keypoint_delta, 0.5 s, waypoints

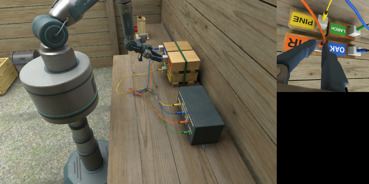R 128 639 1133, 80 55 22, -17 -14 98, 21. Camera 810, -3 65 76, 100 4 0

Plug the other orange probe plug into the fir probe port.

R434426499502509451489508531
